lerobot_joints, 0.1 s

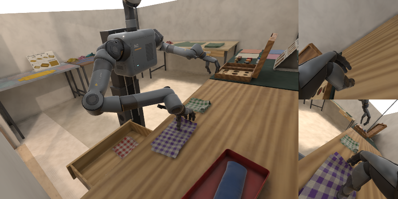R joints 20 53 -45 117 76 -55 -41, 435 -87 840, 1 7 -100, 6 100 7, 91, tips 16 -8 123, 28 99 126, 6 100 125, -17 100 121. L joints -48 59 21 132 32 -39 38, 411 472 963, 21 3 -98, -96 -19 -21, 28, tips 17 -25 124, 26 -69 125, 6 -69 125, -15 -69 121. Torso joints 705. Base. Camera 749 -716 1379, -58 66 -47, 78 61 -11
{"right_j1.pos": 19.6, "right_j2.pos": 52.8, "right_j3.pos": -45.1, "right_j4.pos": 117.2, "right_j5.pos": 75.7, "right_j6.pos": -54.9, "right_j7.pos": -41.5, "right_grip.pos": 95, "right_thumb_x.pos": 16.3, "right_thumb_y.pos": -7.7, "right_thumb_z.pos": 123.4, "right_index_x.pos": 28.3, "right_index_y.pos": 98.9, "right_index_z.pos": 125.7, "right_middle_x.pos": 5.6, "right_middle_y.pos": 100.4, "right_middle_z.pos": 124.9, "right_ring_x.pos": -17.4, "right_ring_y.pos": 100.3, "right_ring_z.pos": 121.4, "left_j1.pos": -48.0, "left_j2.pos": 58.7, "left_j3.pos": 21.1, "left_j4.pos": 132.1, "left_j5.pos": 32.2, "left_j6.pos": -39.1, "left_j7.pos": 38.4, "left_grip.pos": 29, "left_thumb_x.pos": 16.9, "left_thumb_y.pos": -24.6, "left_thumb_z.pos": 123.6, "left_index_x.pos": 25.5, "left_index_y.pos": -68.9, "left_index_z.pos": 124.7, "left_middle_x.pos": 5.6, "left_middle_y.pos": -69.1, "left_middle_z.pos": 124.7, "left_ring_x.pos": -14.6, "left_ring_y.pos": -69.3, "left_ring_z.pos": 121.1, "t1.pos": 704.9, "forward.pos": 0.0, "left.pos": 0.0, "turn_left.pos": 0.0}

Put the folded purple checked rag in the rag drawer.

{"right_j1.pos": 20.2, "right_j2.pos": 54.7, "right_j3.pos": -43.6, "right_j4.pos": 119.2, "right_j5.pos": 77.4, "right_j6.pos": -56.6, "right_j7.pos": -40.7, "right_grip.pos": 95, "right_thumb_x.pos": 16.3, "right_thumb_y.pos": -8.0, "right_thumb_z.pos": 123.6, "right_index_x.pos": 28.9, "right_index_y.pos": 102.0, "right_index_z.pos": 124.7, "right_middle_x.pos": 5.6, "right_middle_y.pos": 100.4, "right_middle_z.pos": 124.9, "right_ring_x.pos": -17.9, "right_ring_y.pos": 100.6, "right_ring_z.pos": 121.3, "left_j1.pos": -47.9, "left_j2.pos": 58.7, "left_j3.pos": 21.1, "left_j4.pos": 132.1, "left_j5.pos": 32.2, "left_j6.pos": -39.1, "left_j7.pos": 38.4, "left_grip.pos": 29, "left_thumb_x.pos": 16.8, "left_thumb_y.pos": -24.7, "left_thumb_z.pos": 123.6, "left_index_x.pos": 25.3, "left_index_y.pos": -68.8, "left_index_z.pos": 124.7, "left_middle_x.pos": 5.6, "left_middle_y.pos": -69.0, "left_middle_z.pos": 124.7, "left_ring_x.pos": -15.0, "left_ring_y.pos": -69.6, "left_ring_z.pos": 121.3, "t1.pos": 705.0, "forward.pos": 0.0, "left.pos": 0.0, "turn_left.pos": 0.0}
